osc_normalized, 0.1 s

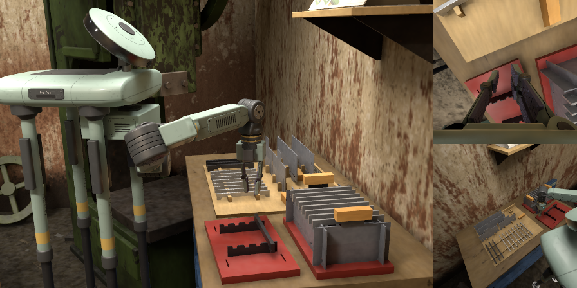R 567 -41 119, 1 0 -100, 100 -5 1, 24. Base. Camera 775 -1408 630, -22 94 -26, 98 22 -3

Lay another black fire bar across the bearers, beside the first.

[-0.045, 0.138, -0.013, 0.002, -0.002, -0.089, 0.60, 0.000, 0.000, 0.000]
